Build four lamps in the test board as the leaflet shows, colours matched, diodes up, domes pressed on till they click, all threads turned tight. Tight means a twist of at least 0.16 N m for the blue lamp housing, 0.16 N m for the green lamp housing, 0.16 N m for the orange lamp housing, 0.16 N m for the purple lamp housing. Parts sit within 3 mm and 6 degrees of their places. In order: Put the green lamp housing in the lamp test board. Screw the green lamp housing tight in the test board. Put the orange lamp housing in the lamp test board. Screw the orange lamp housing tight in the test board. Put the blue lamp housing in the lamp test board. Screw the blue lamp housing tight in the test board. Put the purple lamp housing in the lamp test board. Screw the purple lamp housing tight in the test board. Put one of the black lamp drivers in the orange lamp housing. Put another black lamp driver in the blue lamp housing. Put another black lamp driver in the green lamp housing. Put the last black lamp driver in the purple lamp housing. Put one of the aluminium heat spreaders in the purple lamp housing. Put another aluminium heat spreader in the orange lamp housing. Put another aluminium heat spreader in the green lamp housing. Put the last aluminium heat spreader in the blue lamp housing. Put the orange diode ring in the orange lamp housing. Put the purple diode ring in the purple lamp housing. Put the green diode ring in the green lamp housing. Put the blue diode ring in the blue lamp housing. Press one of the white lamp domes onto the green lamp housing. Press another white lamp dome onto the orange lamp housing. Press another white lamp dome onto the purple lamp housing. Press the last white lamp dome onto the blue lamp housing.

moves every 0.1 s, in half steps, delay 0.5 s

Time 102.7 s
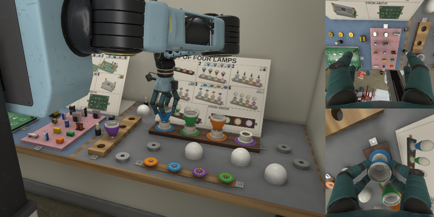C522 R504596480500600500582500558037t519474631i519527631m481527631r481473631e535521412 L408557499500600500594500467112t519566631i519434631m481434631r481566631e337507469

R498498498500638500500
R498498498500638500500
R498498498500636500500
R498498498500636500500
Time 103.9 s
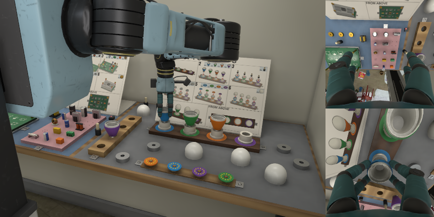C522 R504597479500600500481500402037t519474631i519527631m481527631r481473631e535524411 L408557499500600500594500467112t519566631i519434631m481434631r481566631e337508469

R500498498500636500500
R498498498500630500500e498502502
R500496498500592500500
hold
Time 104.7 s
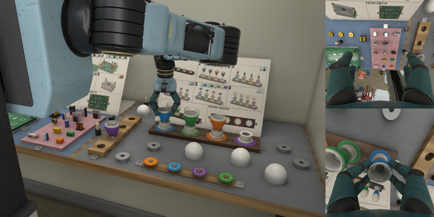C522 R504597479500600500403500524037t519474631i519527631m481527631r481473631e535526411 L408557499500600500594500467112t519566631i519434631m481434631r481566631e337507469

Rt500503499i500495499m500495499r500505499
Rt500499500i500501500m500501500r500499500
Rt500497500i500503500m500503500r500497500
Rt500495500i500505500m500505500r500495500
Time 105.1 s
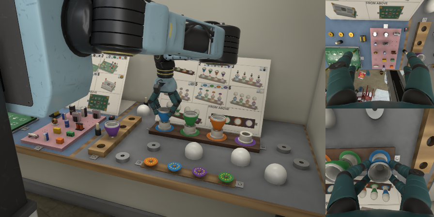C522 R504597479500600500407500536039t519473631i519528631m481528631r481471631e535526411 L408557499500600500594500467112t519566631i519434631m481434631r481566631e337507469

R498498498t500491500i500508500m500508500r500492500
Rt499492500i500508500
Rt499495500i500505500m500504500r500496500
Rt499499500i500501500r500499500
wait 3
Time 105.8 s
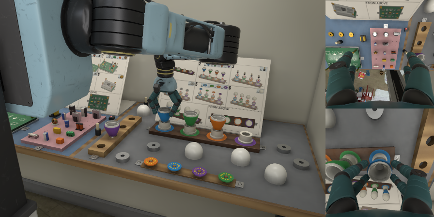C522 R504597480500600500407500536054t519465631i519535631m481535631r481465631e535526411 L408557499500600500594500467112t519566631i519434631m481434631r481566631e337507469

R500472498
R498448498500494500500
R485434492500470500500
R470438485500440500500t500498500i500502500m500502500r500498500
R456458479500416500500
R450478478500404500500
R448494476498400500500
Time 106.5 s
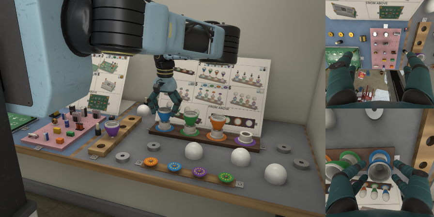C522 R504594479500600500407500536056t518464631i519536631m481536631r481464631e536524411 L408557499500600500594500467112t519566631i519434631m481434631r481566631e337507469

R448502476498400500500
R448504476500400502500
R448504476500400502500
R448504476500400500500
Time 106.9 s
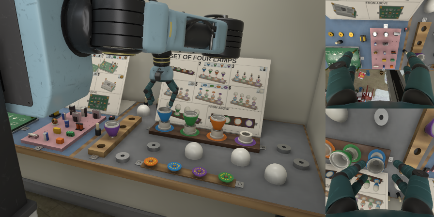C522 R499585477500600501400500501059t518462631i519537631m481537631r481463631e536521411 L408557499500600500594500467112t519566631i519434631m481434631r481566631e337507469

R448504476500400500500
R448506478500400500500e484494520
R448506478500398500500
R448504476500400500500
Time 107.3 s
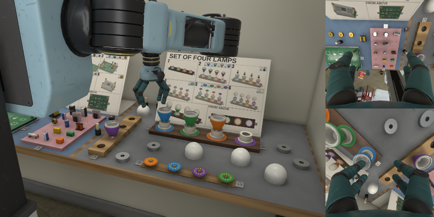C522 R488585473500600500422500437060t518462631i519538631m481538631r481462631e535522412 L408557499500600500594500467112t519566631i519434631m481434631r481566631e337507469

R449504474500400502500
R450504476500400502500
R448504476500398502500
R448506476500400500500
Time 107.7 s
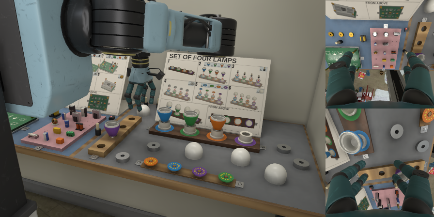C522 R481586470500600500465500406060t518462631i519538631m481538631r481462631e532521415 L408557499500600500594500467112t519566631i519434631m481434631r481566631e337508469

R448506476500400500500
R450508478500400500500
R452512479500402502500
R460520481500418502500
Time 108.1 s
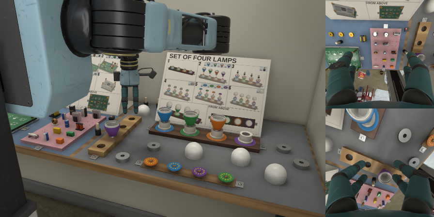C522 R471587466500600500525500403060t518462631i519538631m481538631r481462631e530521418 L407557499500600500594500467112t519566631i519434631m481434631r481566631e337508469

R470524485500438502500
R481518490502464500500
hold
hold
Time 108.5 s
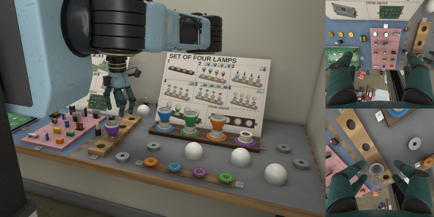C522 R462589463500600500576500435060t518462631i519538631m481538631r481462631e525521422 L407557499500600500594500467112t519566631i519434631m481434631r481566631e337508469

R500500496
hold
hold
hold
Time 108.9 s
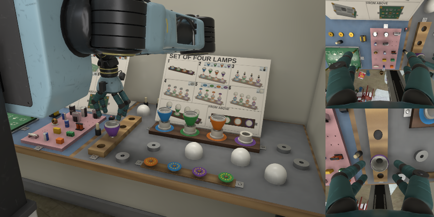C522 R457592461500600500594500466060t518462631i519538631m481538631r481462631e523523424 L407557500500600500594500467112t519566631i519434631m481434631r481566631e337508469

hold
hold
R502500496
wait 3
R500518498
R502538500
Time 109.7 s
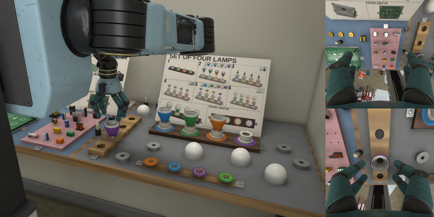C522 R457593460500600500594500466060t518462631i519538631m481538631r481462631e523523424 L407557499500600500594500467112t519566631i519434631m481434631r481566631e337508469

R502552500
R502552500
R500536496
hold
R500504496
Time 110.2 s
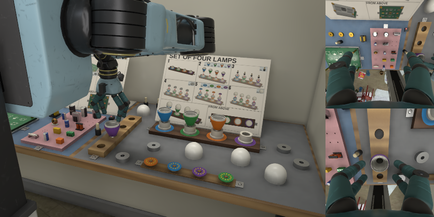C522 R457595460500600500594500466060t518462631i519538631m481538631r481462631e523524424 L407557499500600500594500467112t519566631i519434631m481434631r481566631e337508469

Rt500506500i500494500m500494500r500506500
Rt500512500i500488500m500488500r500512500
Rt500512500i500488500m500488500r500512500
Rt500503500i500495500m500495500r500505500
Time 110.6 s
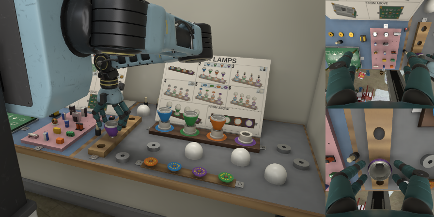C522 R457602461500600500594500466060t518462631i519538631m481538631r481462631e521527424 L407557500500600500594500467112t519566631i519434631m481434631r481566631e337508469

Rt500506499i500490498m500490498r500510498
Rt500511497i500482495m500482495r500518495
Rt500514497i500479494m500479494r500521494
Rt500512497
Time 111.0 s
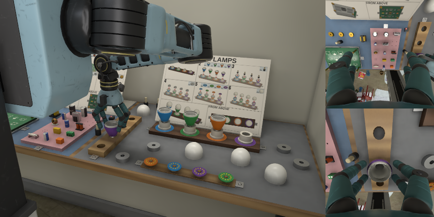C522 R457603460500600500594500466046t518469631i519532631m481532631r481468631e522527424 L407557499500600500594500467112t519566631i519434631m481434631r481566631e337508469

hold
hold
R502472498
R502444498
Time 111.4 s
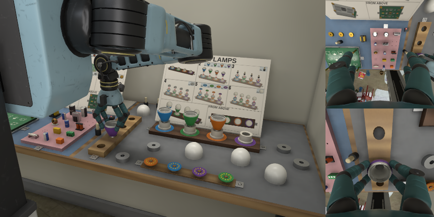C522 R457603460500600500594500466038t519473630i519527631m481527631r481473631e522527424 L407557499500600500594500467112t519566631i519434631m481434631r481566631e337508469

R506408499500498500500e514454500
R516390498498494500500e525442493
R553402496498484500500
R591430494498472500500
R622458491500464500500
R636476491500460500500
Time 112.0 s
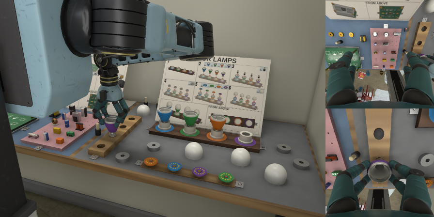C522 R458595461500600500594500466038t519473630i519527631m481527631r481473631e523524423 L407557500500600500594500467112t519566631i519434631m481434631r481566631e337507469

R640486489498458500500
R640488491498458500500
R638488491498458498500
R638488491500458498500
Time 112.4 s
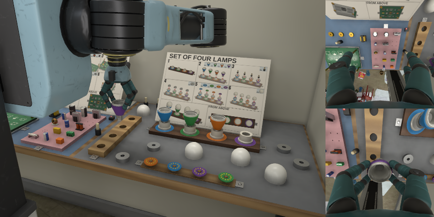C522 R470581460500600500598500479038t519473630i519527631m481527631r481473631e533516416 L407557500500600500594500467112t519566631i519434631m481434631r481566631e337508469

R638490491500458498500
R638490491500460500500
R638490491500460500500e519490442
R638488491500458498500e514488449
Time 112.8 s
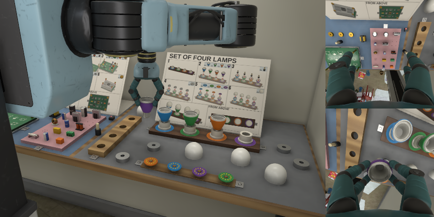C522 R494579459499600500600501504038t519473630i519527631m481527631r481473631e543514400 L408557499500600500594500467112t519566631i519434631m481434631r481566631e337508469

R638488491500458498500
R636486491500458498500
R636488491500458498500
R636488491500458498500
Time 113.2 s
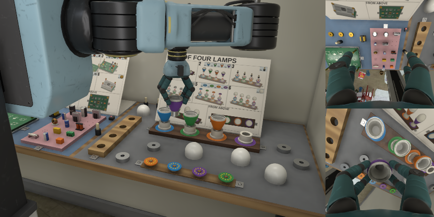C522 R519577458499600500596501528038t519473630i519527631m481527631r481473631e548513387 L408557499500600500594500467112t519566631i519434631m481434631r481566631e337508469

R638492491500458498500
R634498491500460498500
R624524492500462498500
R603550493500468498500
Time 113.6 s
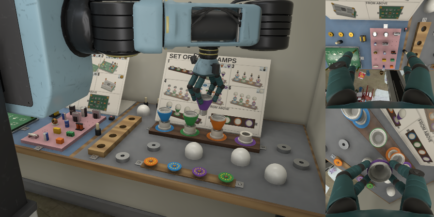C522 R543575456499600500586501552038t519473630i519527631m481527631r481473631e550512380 L408557499500600500594500467112t519566631i519434631m481434631r481566631e337507469

R567568495500478496500
R532568498
R508548499
hold
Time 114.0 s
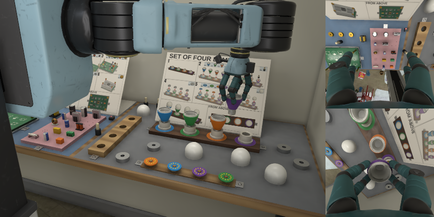C522 R566575455498600499571502571038t519473630i519527631m481527631r481473631e550512380 L408557499500600500594500467112t519566631i519434631m481434631r481566631e337507469

hold
hold
hold
hold
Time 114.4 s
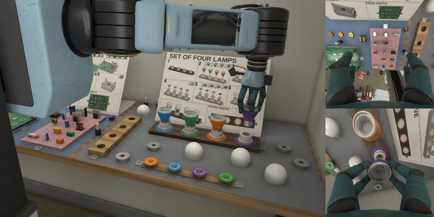C522 R575586454499600499564501577038t519473630i519527631m481527631r481473631e549516384 L408557499500600500594500467112t519566631i519434631m481434631r481566631e337507469

hold
R496498500
hold
hold
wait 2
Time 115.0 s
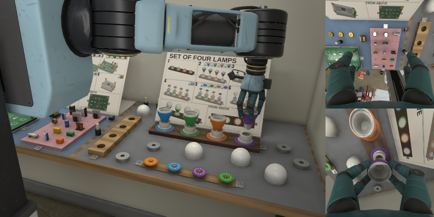C522 R575587454500600499564500577038t519473630i519527631m481527631r481473631e549516384 L408557499500600500594500467112t519566631i519434631m481434631r481566631e337507469

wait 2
R496512498
R496526498502500500500
R496536498
R496536498502508500500
R496526498500544500500e497504510
R498512498500586500500e499498512
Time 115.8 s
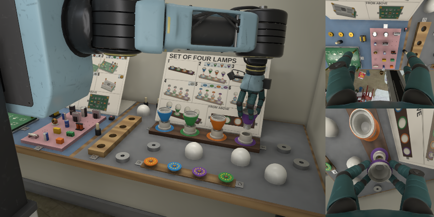C522 R575587455500600499564500577038t519473630i519527631m481527631r481473631e549516384 L408557499500600500594500467112t519566631i519434631m481434631r481566631e337507469

R498502500500616500500
R496502500500628500500
R496502500500630500500
R498502500500630500500
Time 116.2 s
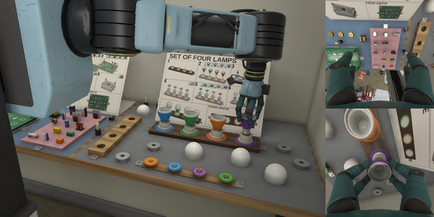C522 R575593454500600500566500575038t519473630i519527631m481527631r481473631e549518385 L408557499500600500594500467112t519566631i519434631m481434631r481566631e337507469

R498500500500630500500
R496500500500632500500
R496502500500632500500
R496502500500632500500
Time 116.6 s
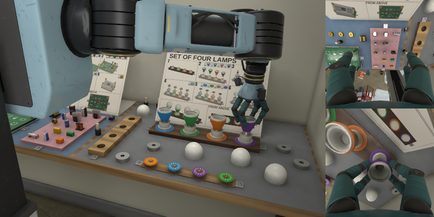C522 R575594454500600500598500518038t519473630i519527631m481527631r481473631e549518385 L408557499500600500594500467112t519566631i519434631m481434631r481566631e337508469

R498500500500632500500e498496504
R498500500500632500500i501481494m501481494r501519494
R496500500500632500500i501481494m501481494r501519494
R496502500500630500500i501481494m501481494r501519494
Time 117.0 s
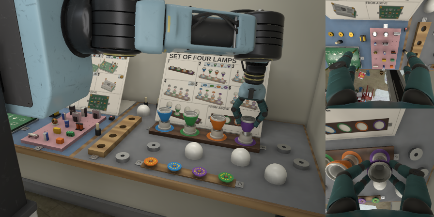C522 R575594454500600500577500436038t519473630i519527631m481527631r481473631e549518385 L408557499500600500594500467112t519566631i519434631m481434631r481566631e337508469

R496500500500630500500i501481494m501481494r501519494
R498500500500630500500i501481494m501481494r501519494
R498500502500630500500i501481494m501481494r501519494
R496500500500630500500i501481494m501481494r501519494
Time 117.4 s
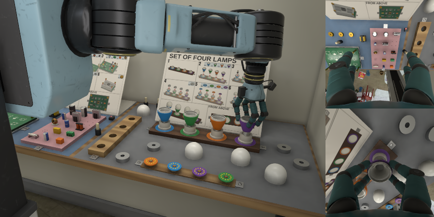C522 R575594454500600500518500402038t519473630i519527631m481527631r481473631e549518385 L408557499500600500594500467112t519566631i519434631m481434631r481566631e337507469

R496500500500632500500i501481494m501481494r501519494e500498504
R498500500500632500500i501481494m501481494r501519494
R498500502500632500500i502482495m502482495r501519494
R498500500500630500500i502482495m502482495r502519494
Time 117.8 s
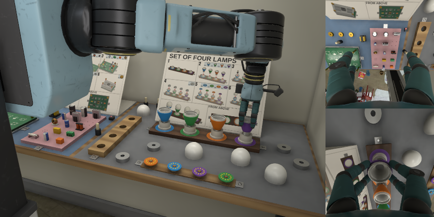C522 R575594454500600500443500418038t519473630i519527631m481527631r481473631e548518385 L408557499500600500594500467112t519566631i519434631m481434631r481566631e337507469

R498500500500630500500i502482495m502482495r502519494
R498500500500630500500i502482495m502482495r502519494e499498506
R498500500500630500500i502482495m502482495r502519494
R498500500500630500500i502482495m502482495r502519494
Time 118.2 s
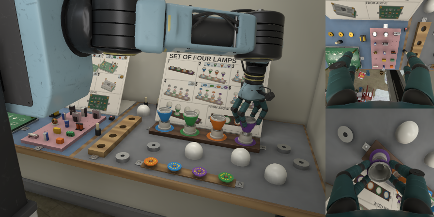C522 R575595454500600500402500483038t519473630i519527631m481527630r481473631e549518385 L408557499500600500594500467112t519566631i519434631m481434631r481566631e337507469

R498500500500632502500i502482495m502482495r502519494
R498500500500624502500i502482495m502482495r502520494
R496500500500588500500i502482495m502482495r502519494
Ri502482495m502482495r502519494
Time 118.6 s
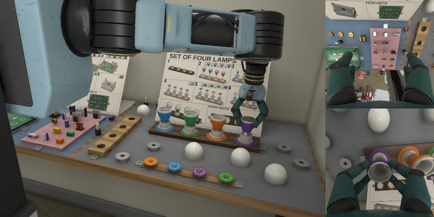C522 R575595454500600500418500557038t519473630i519527631m481527630r481473631e549517385 L408557499500600500594500467112t519566631i519434631m481434631r481566631e337507469

R496500500500514500500i502482495m502482495r502519494
Ri502482495m502482495r502520494
Ri502482495m502482495r502520494
Rt499509498i501486496m501486496r501515496
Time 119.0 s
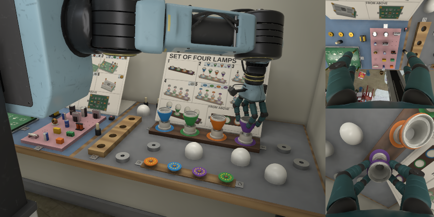C522 R575595454499600500480500598038t519473630i519527631m481527630r481473631e549518385 L408557499500600500594500467112t519566631i519434631m481434631r481566631e337507469

Rt500503499i500495499m500495499r500505499
Rt500499500i500501500m500501500r500499500
Rt500497500i500503500m500503500r500497500
Rt500496500i500504500m500504500r500497500
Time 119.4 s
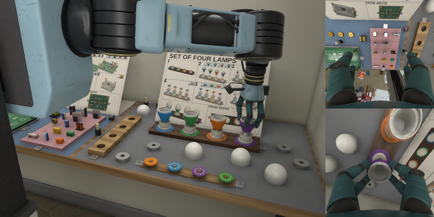C522 R575595454500600500492500600041t519471630i519528631m481528630r481470631e549518385 L408557499500600500594500467112t519566631i519434631m481434631r481566631e337507469

hold
Rr500498500
hold
R498498498500492500500
R498498498500454500500
R498498500500410500500e497496506
R498498500500378500500i500501500m500501500
R498498500502366500500
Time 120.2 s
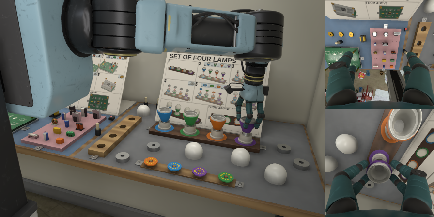C522 R574595454500600500492500600047t519468630i519531631m481531630r481467631e549518385 L408557499500600500594500467112t519566631i519434631m481434631r481566631e337507469

R498498498502364500500t500499501
R498498498502362500500m500501501
R498498498500362498500i500501501
R498498498500362498500
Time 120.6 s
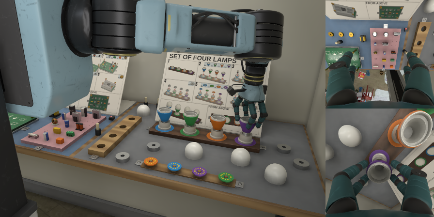C522 R574595455499600500451500587047t519468630i519531630m481531630r481467631e548517386 L408557499500600500594500467112t519566631i519434631m481434631r481566631e337507469

R498498498500362498500
R498498498500362500500e499498508
R498498498502364500500
R498498498502364500500
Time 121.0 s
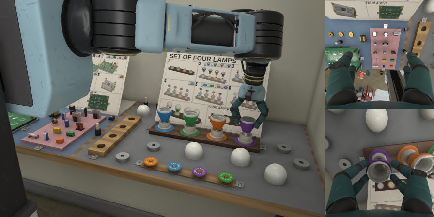C522 R575595455499600500403499523049t519467631i519532631m481533631r481467631e548518385 L408557499500600500594500467112t519566631i519434631m481434631r481566631e337507469

R498498498502362500500
R498498498500362498500
R498498500500362498500
R498498500500362500500
